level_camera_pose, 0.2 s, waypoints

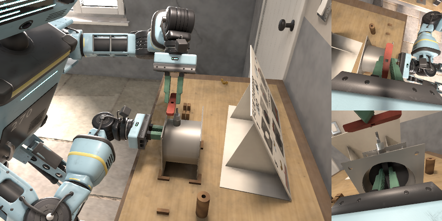R 15 519 595, 99 1 -15, -15 0 -99, 13. L 15 400 602, -9 85 -52, -99 -1 15, 20. Base. Camera 637, -1 59 81, 100 1 0
R504630399599501485485500401013 L504600400491585448401499515020 B500500500

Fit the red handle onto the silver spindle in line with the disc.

R504630399599501485485500401000 L506601400491585448401499515000
